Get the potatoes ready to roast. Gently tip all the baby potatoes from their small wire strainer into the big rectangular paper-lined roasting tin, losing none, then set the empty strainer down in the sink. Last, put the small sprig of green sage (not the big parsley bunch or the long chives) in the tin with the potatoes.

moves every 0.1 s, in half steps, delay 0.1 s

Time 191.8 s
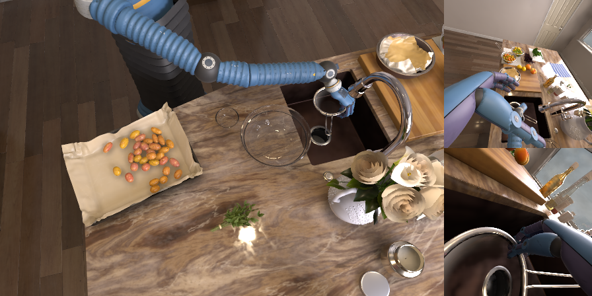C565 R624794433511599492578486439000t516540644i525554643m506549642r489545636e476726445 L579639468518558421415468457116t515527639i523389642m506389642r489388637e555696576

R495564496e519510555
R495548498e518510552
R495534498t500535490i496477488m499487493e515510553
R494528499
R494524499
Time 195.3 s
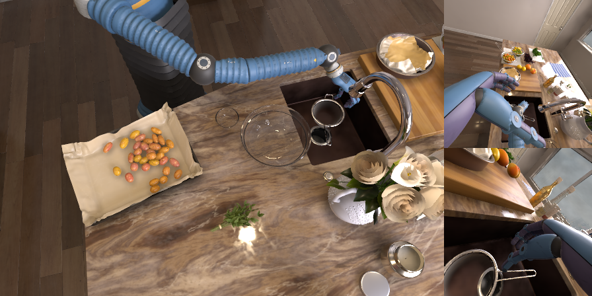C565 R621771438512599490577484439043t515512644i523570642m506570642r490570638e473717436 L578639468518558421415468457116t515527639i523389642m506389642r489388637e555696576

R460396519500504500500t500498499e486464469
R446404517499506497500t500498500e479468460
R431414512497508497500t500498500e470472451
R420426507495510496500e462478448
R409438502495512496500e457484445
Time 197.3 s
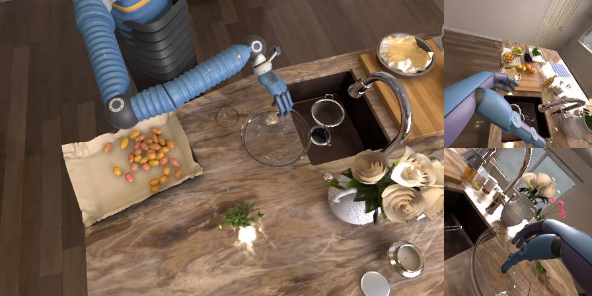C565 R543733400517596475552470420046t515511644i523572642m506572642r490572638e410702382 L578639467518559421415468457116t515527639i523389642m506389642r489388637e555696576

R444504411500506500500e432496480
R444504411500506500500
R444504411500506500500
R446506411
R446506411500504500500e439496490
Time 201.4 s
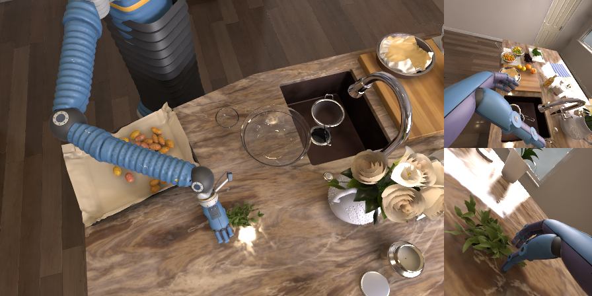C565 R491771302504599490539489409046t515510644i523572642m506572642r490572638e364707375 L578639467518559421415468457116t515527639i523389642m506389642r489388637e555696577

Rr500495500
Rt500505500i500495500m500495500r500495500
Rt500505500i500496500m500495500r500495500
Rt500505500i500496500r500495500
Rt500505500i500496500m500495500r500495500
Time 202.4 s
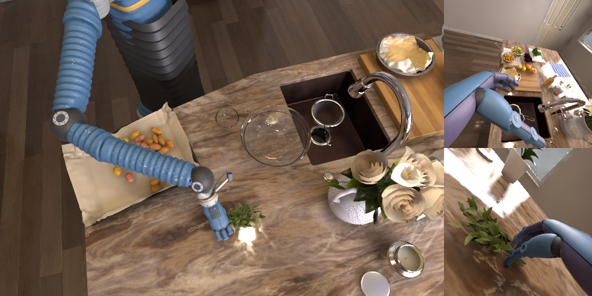C565 R491771302504599490539489409022t515521644i524558642m506557642r490557638e364707375 L578639467518559421415468457116t515527639i523389642m506389642r489388637e555696577

Ri499495500m500495500r500494500
Ri500495500m500495500r500494500
Ri500495500m500495500r500494500
Ri500495500m500495500r500495500
Ri500500499m500495500
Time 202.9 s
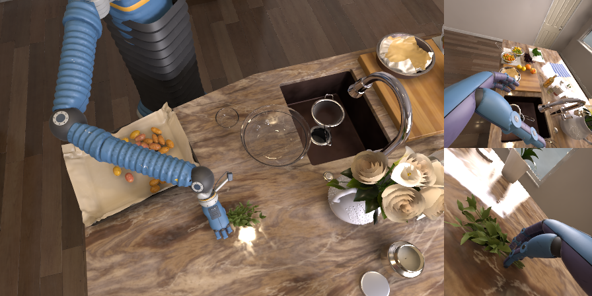C565 R491771302504599490539489409015t515520644i523552643m506549642r490548638e364707375 L578639467518559421415468457116t515527639i523389642m506389642r489388637e555696577

Rt500505501i499498499m500500499r500499499
Rt500513500i499494497m500500498r500498499
Rt501521500i498490496m500498498
Ri498490496m500496498r500498499
Rt501519499i498489495m499495498r500496498
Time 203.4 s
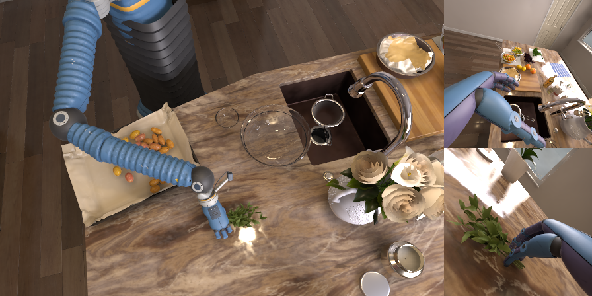C565 R491771302504599490539489409012t515523645i523551642m506549641r489547638e364707375 L578639467518559421415468457116t515527639i523389642m506389642r489388637e555696577

R498492504
R498476504t500518499i498489496
R499456502m500495498
R501436503
R500424504e508478497
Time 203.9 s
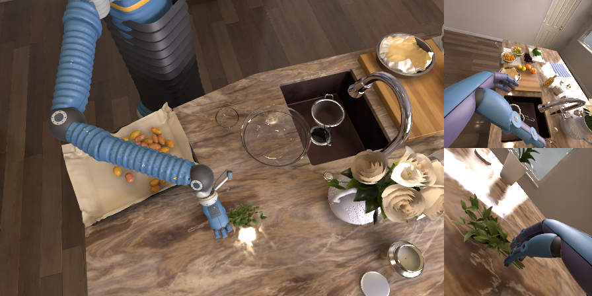C565 R491765301504599490539489409010t515523644i523550642m506548641r489547638e363706375 L578639467518559421415468457116t515527639i523389642m506389642r489388637e555696577

R498418504e508476497
R498422504e508476497
R498436504e510484498
R499454502
R499474502
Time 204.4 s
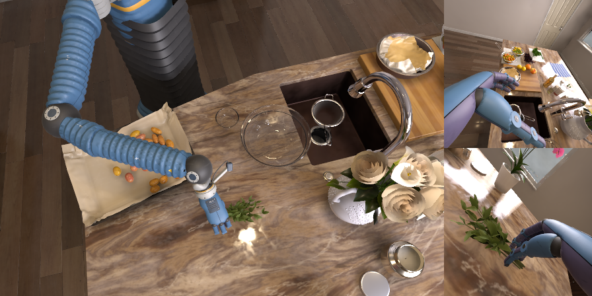C565 R491748302504599490539489409010t515523644i523550642m506548641r489546638e363700374 L578640467518559421415468457116t515527639i523389642m506389642r489388637e555696577

hold
R498494504
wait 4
R501494503
hold
R498494504
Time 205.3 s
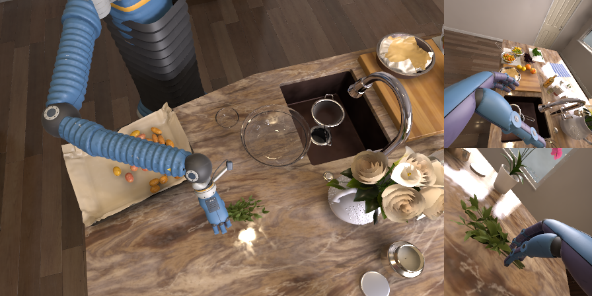C565 R491746302504599490539489409010t515523644i523550642m506548641r489546638e363699374 L578639467518559421415468457116t515527639i523389642m506389642r489388637e555696577

R498494504
hold
R489492506500502500500
R470488513500504500500
R444482521500508500500
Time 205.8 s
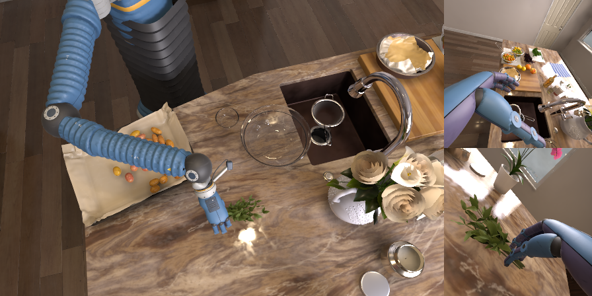C565 R490746302504599490539490408010t515523644i523550642m506548641r489546638e362699374 L578639467518559421415468457116t515527639i523389642m506389642r489388637e555696577

R420476530500512500500
R404474533500514500500
R396476534500512500500t499518499m500496498e414484511
R396480536502512501500e412478515
R395482538502514501500
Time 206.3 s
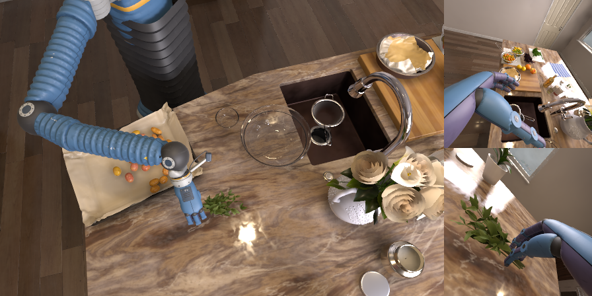C565 R469741308503599489530489405010t515524644i523550642m506548641r489546638e342696376 L578639467518558421415468457116t515527639i523389642m506389642r489388637e555696577

R395490538502512501500
R396492536502512501500
R394494535502512501500
R393496537502512501500
R393496537502510501500
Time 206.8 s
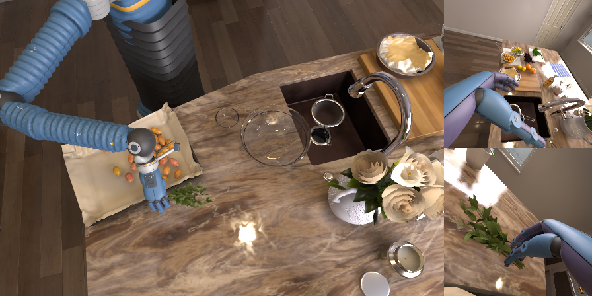C565 R441739318502599489518489402010t514523644i523550642m506548641r489547638e316691383 L578639467518559421415468457116t515527639i523389642m506389642r489388637e555696577

R393496537502510501500
R393496537500512500500
R395496538500512500500
R396496536502512501500e420480554
R394494535502512501500e426484556
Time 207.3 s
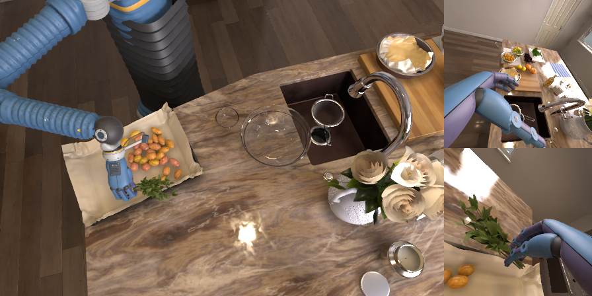C565 R413739327501599489508489401010t514523644i523550642m506548641r489547638e292684396 L578639467518558421415468457116t515527639i523389642m506389642r489388637e555696577

R394496535502512501500
R396498536500510500500
R405512534500510500500
R424530527502508501500
R450548519502506501500t500518500i498490495m500497499
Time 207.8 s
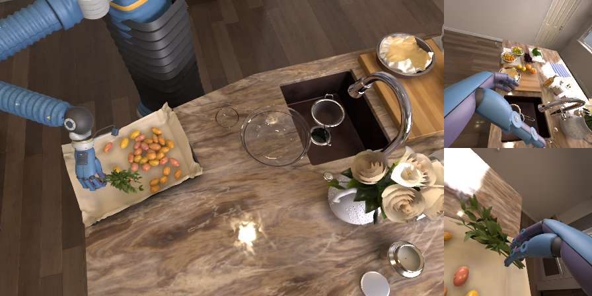C565 R385740336500599489498489401010t514523644i523550642m506548641r489547638e271679414 L578639467518558421415468457116t515527639i523389642m506389642r489388637e555696577

R473560510e491502509
R489568504
R495570502
R498556504 L498492505
R500544504
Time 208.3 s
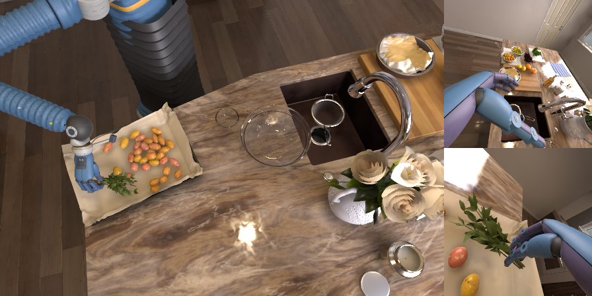C565 R378758338499599490495490401010t514523645i522549642m506548642r489547638e269678417 L578640467518559421415468457116t515527639i523389642m506389642r489388637e555696577

R500534504
R500528504
R498518504
hold
hold
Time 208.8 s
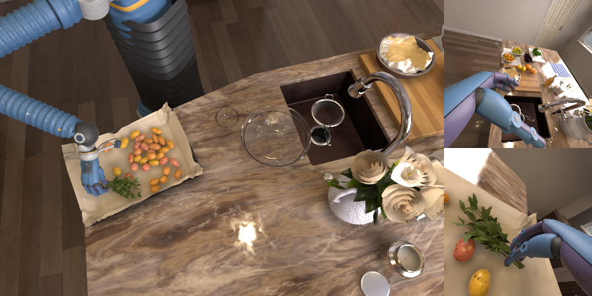C565 R378768338499599490495490401010t514523645i522549642m506548642r489547638e271678415 L578639467518559421415468457116t515527639i523389642m506389642r489388637e555696577

hold
hold
R499496502t500509500i499495498m500498499r500498499
Rt500499500i500499500m500499500r500499500
Ri500501500m500501500r500501500
hold
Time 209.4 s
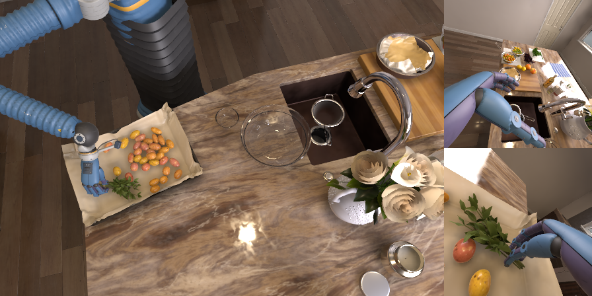C565 R378768338499599490495490401012t514522645i522550642m506548642r489547638e271678415 L578639467518559421415468457116t515527639i523389642m506389642r489388637e555696577

Rt499500500i500501500m500502500r500502500
Rt500499500i500501500m500502500r500502500
Rt500495500i500505499m500505500r500505500
Rt500490500i500514499m500512500r500511500
Rt500488499i500517499m500517500r501514499
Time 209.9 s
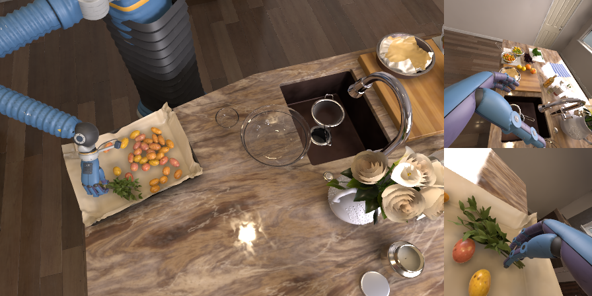C565 R378768338499599490495490401017t514520645i523553642m506551642r489550638e271678415 L578639467518559421415468457116t515527639i523389642m506389642r489388637e555696577

Ri500514500m500515500r501517500
Rt501496499i500506500
Rt501500500r500507500
R501486503t501502500
R501468503t500503500
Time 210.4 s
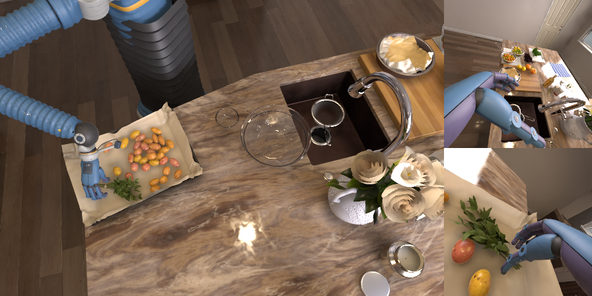C565 R378768338499599490495490401046t515508644i523570642m506570642r490570638e271678415 L578639467518559421415468457116t515527639i523389642m506389642r489388637e555696577

R498452504t500503500e492504507
R498438505t500502500
R500430509t500496499i500505500m500505500r500505500
R501426516t500492499i500508500m500509500r500508500
R502420525t500488498i500511500m500511500r500511500
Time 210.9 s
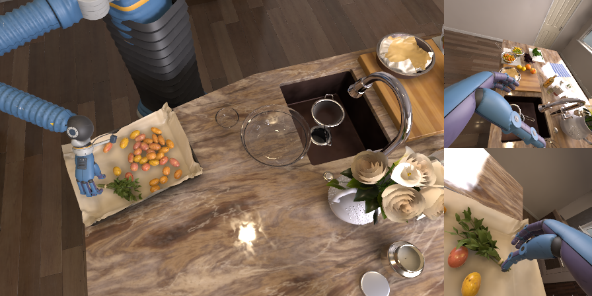C565 R378756339500599490495490401043t515512644i523571642m506571642r490572637e268677418 L578639467518558421415468457116t515527639i523389642m506389642r489388637e555696577

R501412536t500489498i500510500m500510500r500510500e483500518
R502408545e483504518
R501408547e486500516
R502410545e491496511
R502416543e495500506
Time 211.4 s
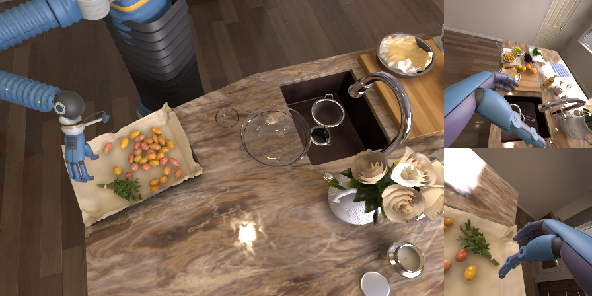C565 R378734348500599489495489401068t515501643i523584642m506584642r490585637e264677423 L578639467518559421415468457116t515527639i523389642m506389642r489388637e555696577

R501430536e497504503
R501450527
R501468516
hold
R498494504
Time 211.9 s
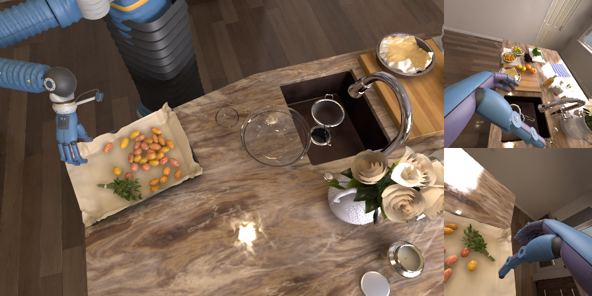C565 R379718355500599489495489401068t515501643i523584642m506584642r490585637e262677425 L578639467518559421415468457116t515527639i523389642m506389642r489388637e555696577

hold
hold
R500496504
hold
hold
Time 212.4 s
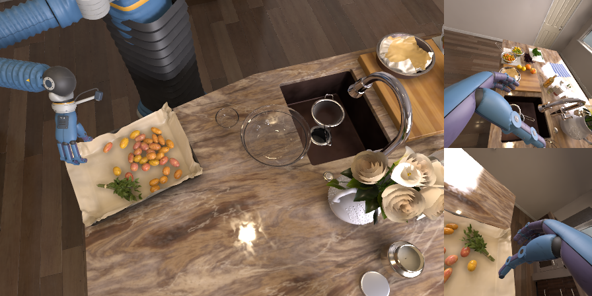C565 R379718355499599490495490401068t515501643i523584642m506584642r490585637e262677425 L578639467518559421415468457116t515527639i523389642m506389642r489388637e555696577

hold
hold
hold
hold
hold
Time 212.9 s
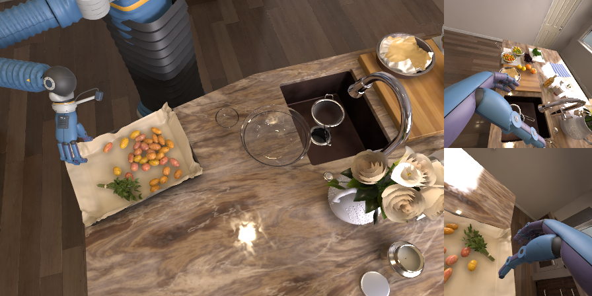C565 R379718355499599490495490401068t515501643i523584642m506584642r490585637e262677425 L578639467518559421415468457116t515527639i523389642m506389642r489388637e555696577

done
